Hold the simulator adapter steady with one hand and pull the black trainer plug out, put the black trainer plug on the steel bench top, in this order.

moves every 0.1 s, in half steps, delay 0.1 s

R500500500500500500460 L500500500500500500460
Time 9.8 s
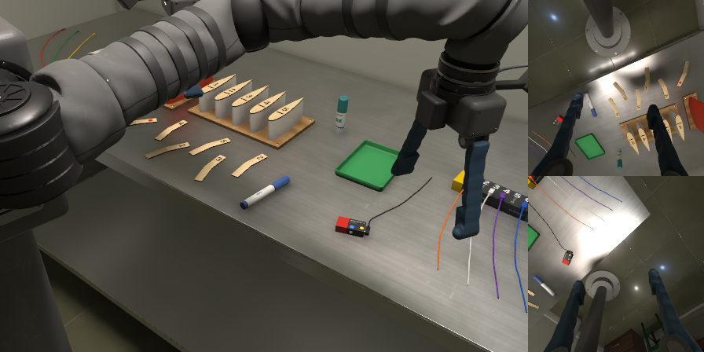C536 R558605380500600500535500406124e495561431 L465606471500600500465500594124e400539524

R500500500500500500460 L506504496498494499460
R500500500500500500460 L516510492496484500460
L530520484494472500500
R500500500500500500460 L541526480494462500460
R500500500500500500460 L547530476492456499463
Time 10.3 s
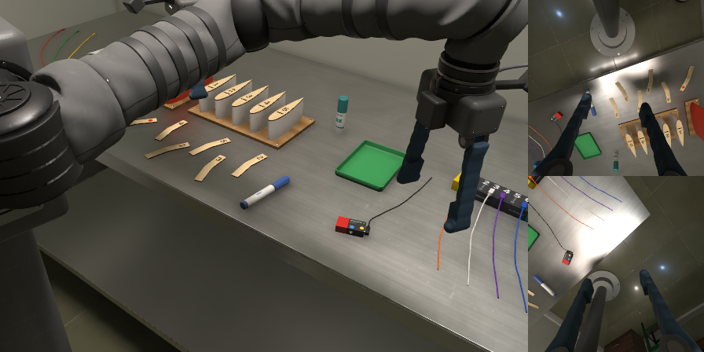C536 R558605380500600500535500406077e495561431 L469609469500600497453502588084e403542523

R500500500500500500460 L551532476491454501500
R503508503504502502461 L552532474489452500500
R505520509508504501500 L554532475490452498500
R511532515516506504500 L552532474490452498500
R513542521520508504500 L552532474490452498500
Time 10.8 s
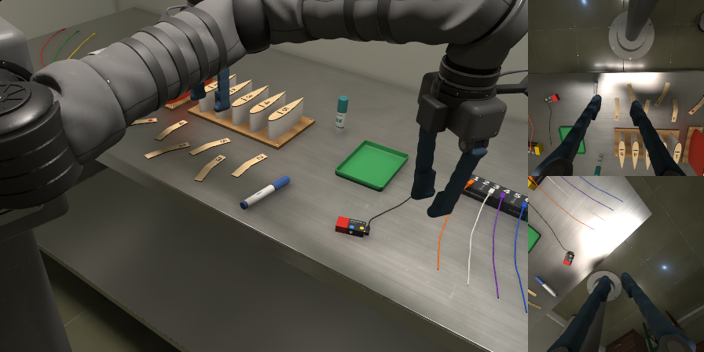C536 R559607381500600502534502406022e496561431 L478615464502600492429507570058e410548521

R517548522524510505500 L552534474489452500500
R515550526526510506500 L554532475490450498500
R515550528527510507500 L551532476490450498500
R513548527527508507500 L552532474490452498500
R513546527528508505500 L552532474490452498500
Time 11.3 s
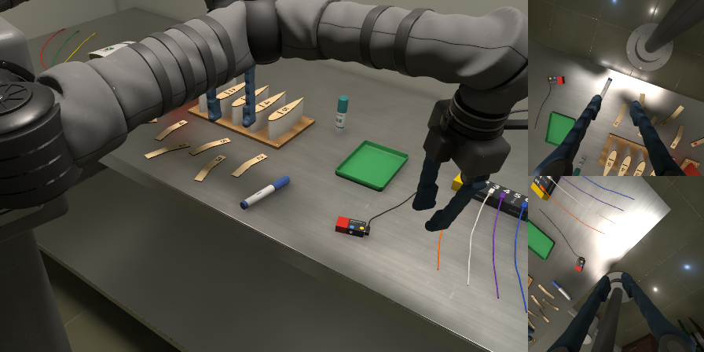C536 R562618386495598521526522406022e502564426 L490622459506599486408511538058e418557517

R512544529528508505500 L554532474490452498500
R512540529526508506500 L554532475490452498500
R511538531526508506500 L553532476489452500500
R509536530527506507500 L552532474489452500500
R509536532527506507500 L551532476490452498500
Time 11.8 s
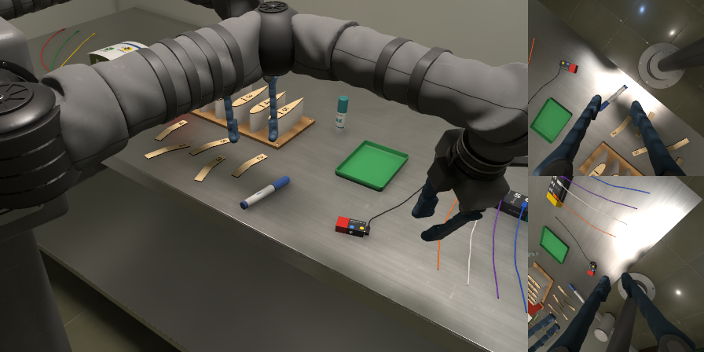C536 R564626392493592539520540411022e506567421 L500628453512598482401513504058e424565513

R508534529527506507500e521498476 L552532474490452498500e524546478
R507532531527506507500e520490473 L553532476490450498500
R507530531527506507500e520486472 L554534474490450498500
R506528533527506507500 L553532476490450498500
R504526532527506507500 L552532474490452498500
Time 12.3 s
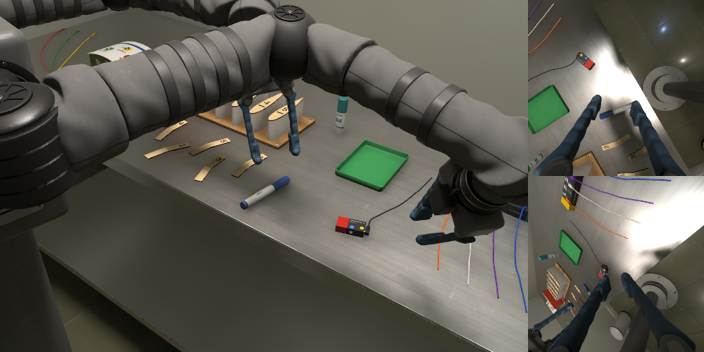C536 R566632398490583555515556418022e510566417 L510634449518596480405512473058e428572508

R504526532527504507500 L551532476490452498500
R502524531527504509500e522494468 L554532474490452498500
R502524533527504509500e521492465 L553532476492452499500
R502520533527504509500 L553532476492452499500
R502518533527504509500 L551532476490452498500
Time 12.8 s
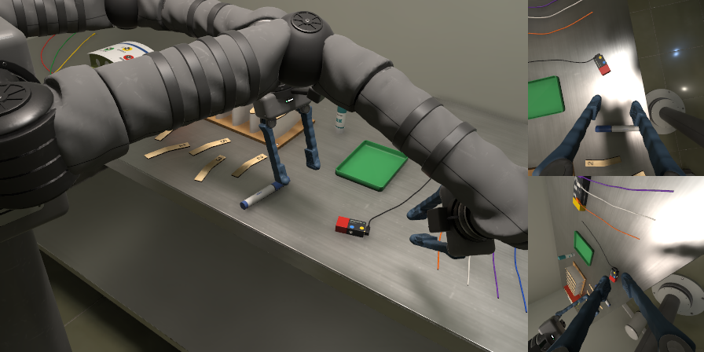C536 R566637404487570570509571430022e514566411 L521641444525595481419510441058e433579501

R502518533527504509500 L553532476490452498500
R500518532527504509500 L553532476490450498500
R500516532527504509500 L554532474490450498500
R500514532526504511500 L553532476490452498500
R498512532526502511500 L548532477492454499500
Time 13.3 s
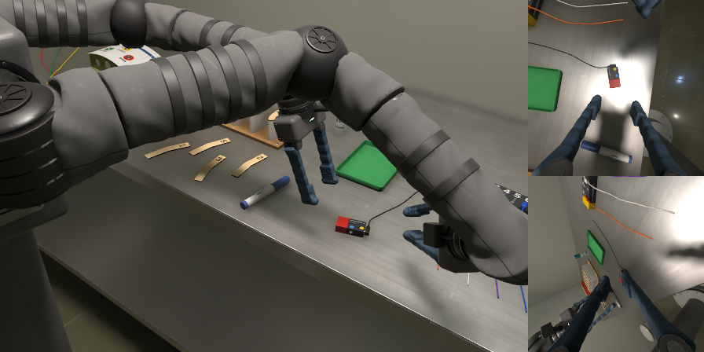C536 R566641412485553583501584446022e518569404 L533648438532593484447504415058e439586489

R498512527522502509500 L544528481492460499500
R498510521519502508500 L535522484494466500500
R499506517513502505500 L526516489496474498500
R500502511509502504500 L516510492498484499500
R500500506
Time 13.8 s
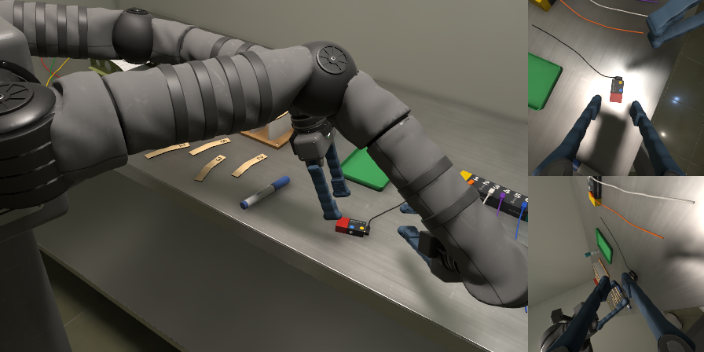C536 R566643416483542589496590456022e520571401 L539652435535593488467500406058e442589481

hold
hold
hold
L508522497498498499490
L512542496
L515554495
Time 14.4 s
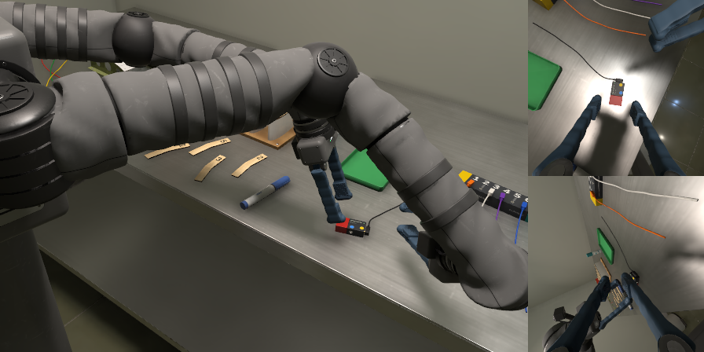C536 R566643417483541590495591458022e520572400 L541656435535593488470500405058e442591478

L512548496501500498500
L508536497
L504522500501500498496
hold
L501504498
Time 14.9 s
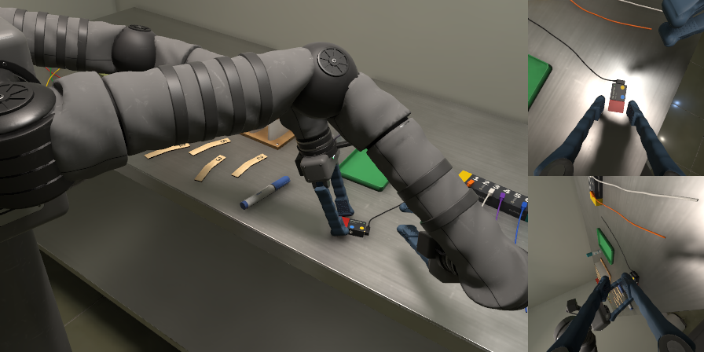C536 R566643417483541590495591458022e520572400 L543663434536593488469500405044e443594475

hold
L500500500500500500460
L500500500500500500460
L500500500500500500470
hold
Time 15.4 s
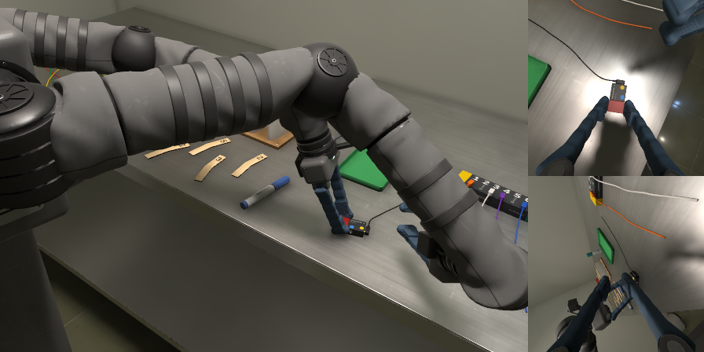C536 R566643417483541590495591458022e520572400 L543663434536593488469500405029e443594475

R499502502 L500498500
R495506507 L500490500495498502500
R492512514 L500480500488494504500
R486520523 L500474500479490504500
R482524527 L501474498470486505500
R481526531 L499476497465484507500
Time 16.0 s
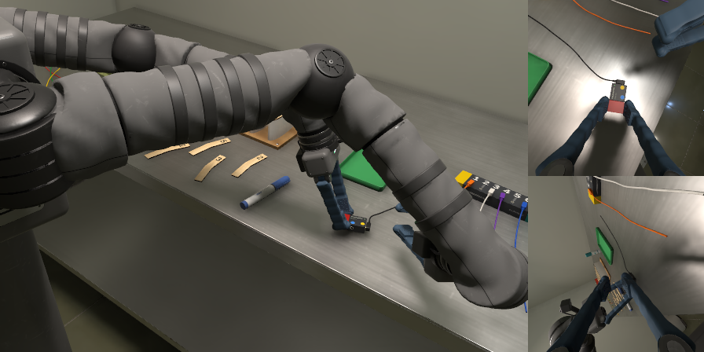C536 R564646420483541590495591458022e519574403 L543659434535592481474490404029e442594476

R480526533 L499478497463482506500
R480528533 L501478498463482506500
R478528532 L500480500465482507500
R482526529 L500484500467486506500
R484520524 L500486500474488506500
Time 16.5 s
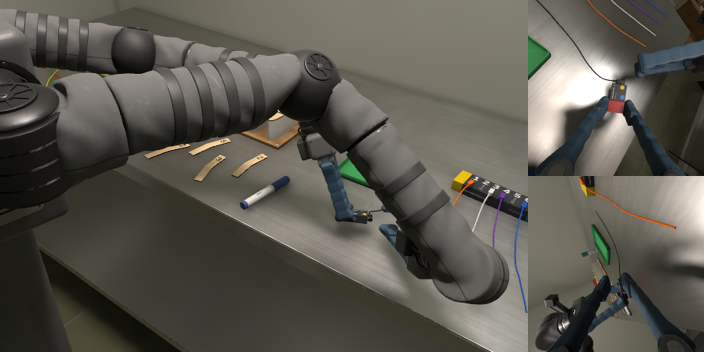C536 R560651426483541590495591458022e515578409 L543655434534586463487465407029e440597480

R489514515 L500492500481492503500
hold
hold
hold
hold
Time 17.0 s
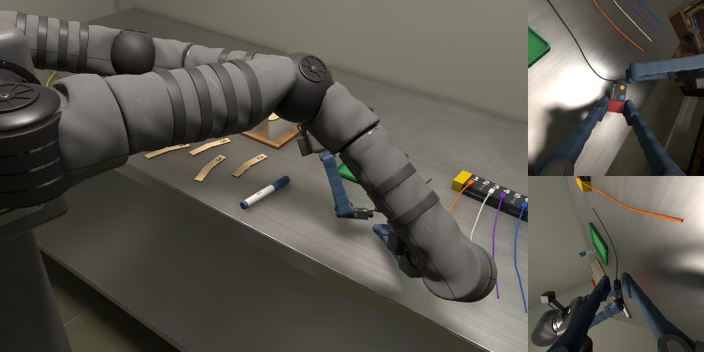C536 R559653428483541590495591458022e514579411 L543654434534584457491457410029e439599482

R495506513501498498500
R491510527499498497500
R489514532
R492512529499500497497
R493510521
R497506514
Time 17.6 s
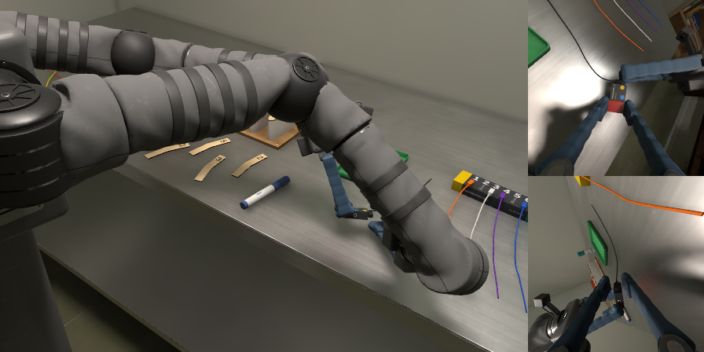C536 R557655433483542589497590457022e511582415 L543654434534584457491457410029e439599481

hold
hold
hold
R500500500500500500481
hold
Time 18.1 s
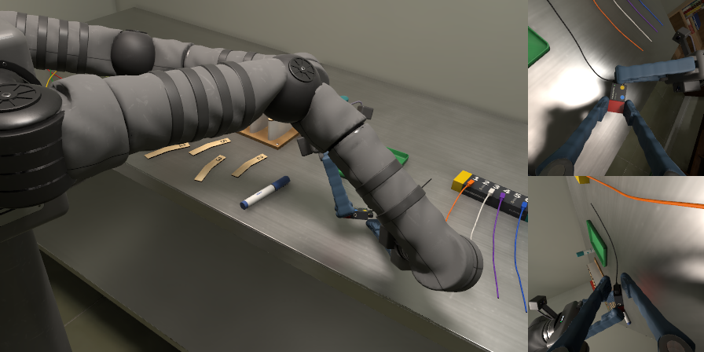C536 R557655434484542589497590457014e510582416 L543654434534584457491457410029e439599481

hold
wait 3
R506500500
R511500500
R518500499
R523498497
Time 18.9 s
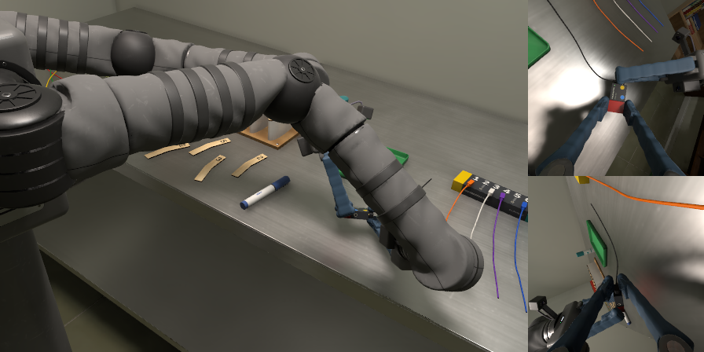C536 R557655434483542589497590457007e511583415 L543654434534584457491458410029e439599481

R530498495
R535500495
R533500494496500498500
R530502491492500494500 L500500500502500501500
R526502489489498491500 L500502500509504499500
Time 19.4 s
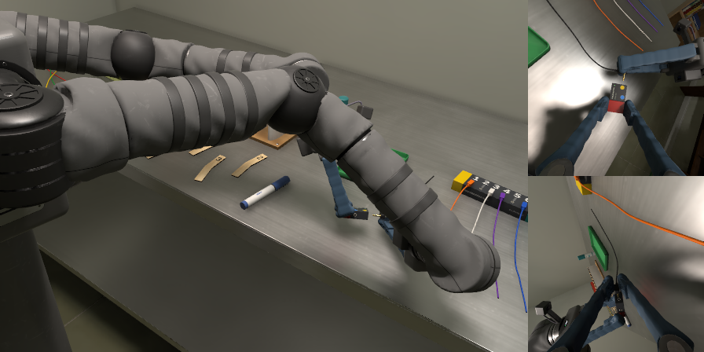C536 R563655433483542589497590457007e512586412 L543654434534584457491457410029e439599482

R524504484485496489500 L500508500519510497500
R519508480485496489500 L500514500528514494500
R514510476485496489500 L499518502537518494500e510486480
R510514476485496489500 L499520502542520491500
R507516477485496489500 L501520503542520491500
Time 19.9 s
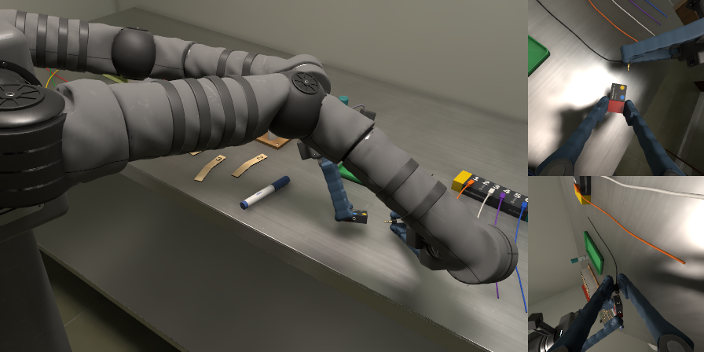C536 R568657429484552584505585448007e512587412 L542656434533589468482473405029e441596479

R504518480486496492500 L501520503540518493500
R502520486488498493500e496502505 L500522504535516493500
R500520489 L499522502526512495500
R500516494 L499524502516508498500
R500512496 L500518500509504499500
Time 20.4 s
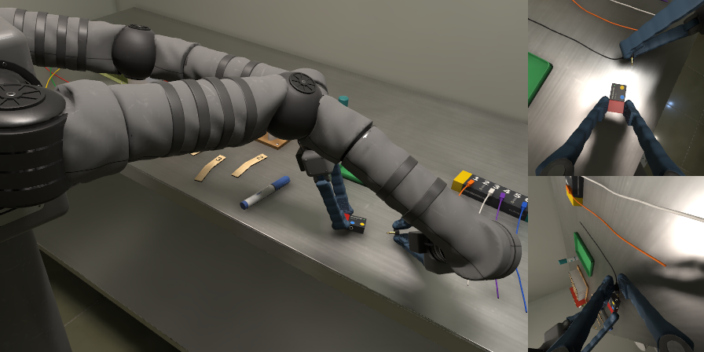C536 R568660426485559579510581442007e512588413 L542660434535593486471496404029e442594475

hold
L500504500
R500500500
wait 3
R500500500500500500510 L500500500500500500517
R500500500500500500509
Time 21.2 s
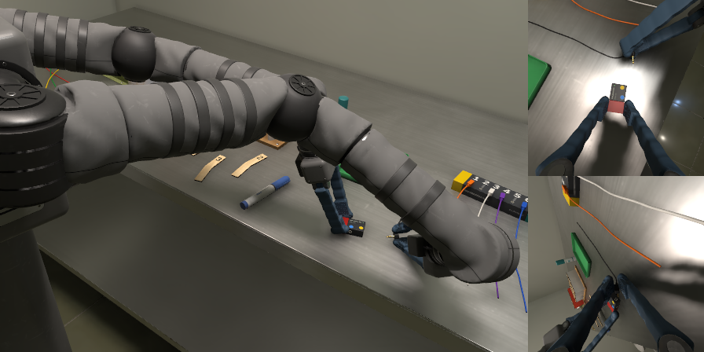C536 R568661426486560579510580441007e512589413 L542663434535593489469500405029e443594474

hold
hold
hold
hold
R502498496500500500504 L500494500500500500504
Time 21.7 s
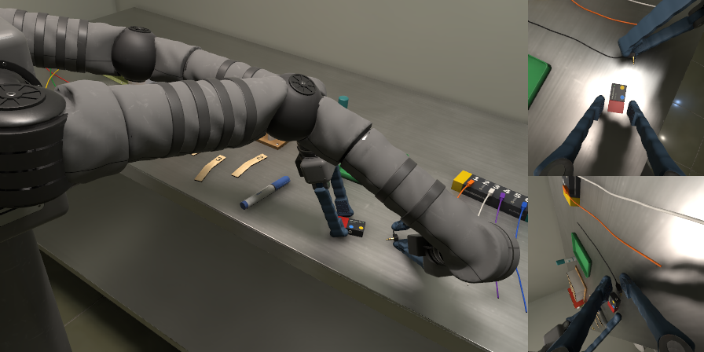C536 R568661426486560579511580441016e512588413 L542663434535593489469500405046e443594474

R502492490 L497484501
R504476474500500500524 L493462501500500500510
R507456456 L488438504
R512436440500500500540 L483414504500500500510
R513418432500500500530 L482396508
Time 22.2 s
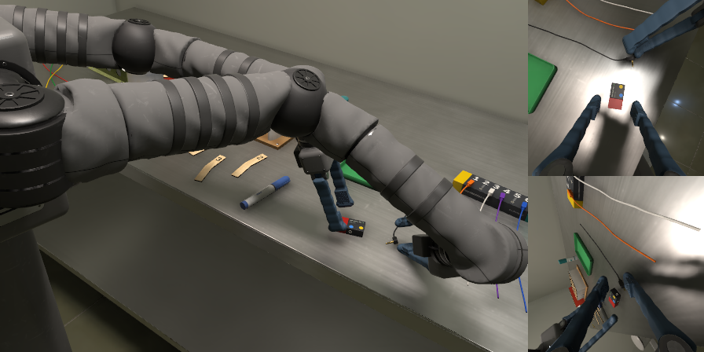C536 R569657421486560579511580441043e513586411 L541656435536593489469501405065e443592476

R511412435500498500514 L480396507
R509420447 L482410506
R506442466 L488436504
R503466482 L493464501
hold
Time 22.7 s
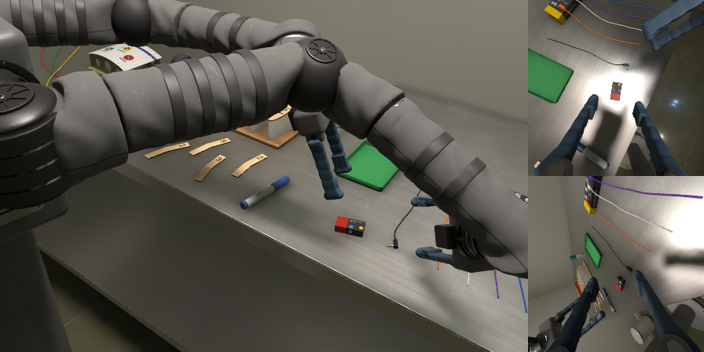C536 R571641410486560579511580441070e518571404 L538638436536593489469501405070e442580484

hold
hold
hold
hold
hold
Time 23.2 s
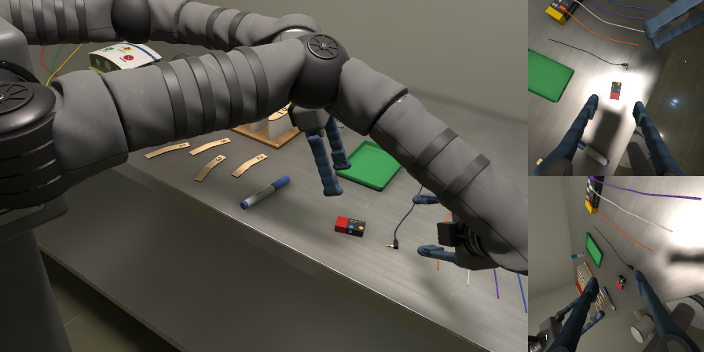C536 R571641410485560579511580441070e518570404 L538637436535593489469500405070e442579484

hold
hold
hold
hold
hold
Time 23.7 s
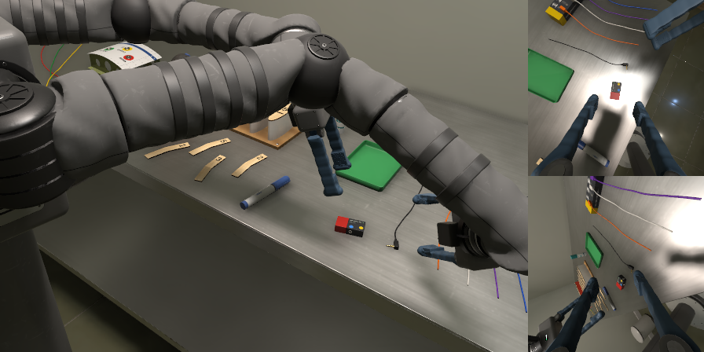C536 R571641410485560579511580441070e518570404 L538637436535593489469500405070e442579484

hold
hold
hold
hold
hold
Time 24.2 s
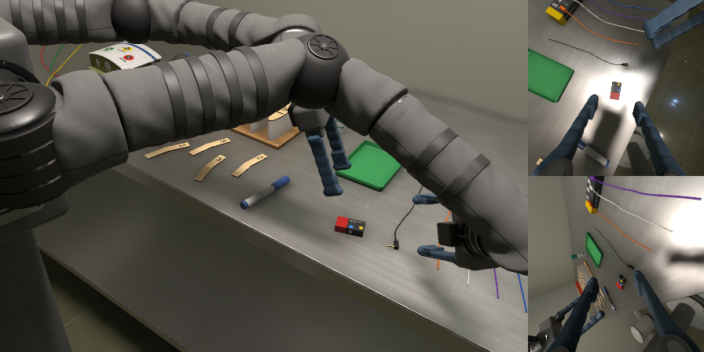C536 R571641410485560579511580441070e518570404 L538637436535593489469500405070e442579484

hold
hold
hold
hold
hold
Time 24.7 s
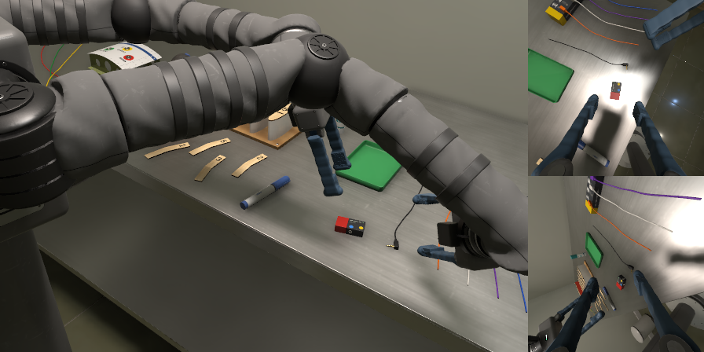C536 R571641410485560579511580441070e518570404 L538637436535593489469500405070e442579484

done
